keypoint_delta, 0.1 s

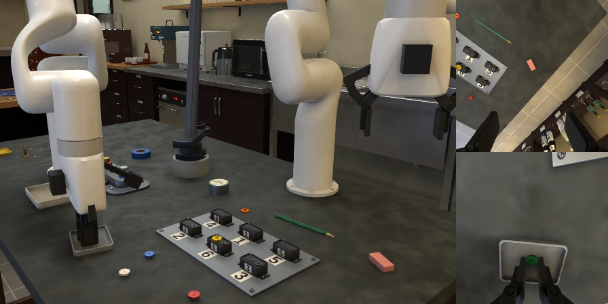R -263 360 733, -2 100 -1, 50 0 -86, 17. L 248 143 608, 0 100 0, 98 0 -21, 89. Camera 390, 0 28 96, 100 1 0

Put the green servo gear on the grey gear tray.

R500501501509499485492499514 L500500500
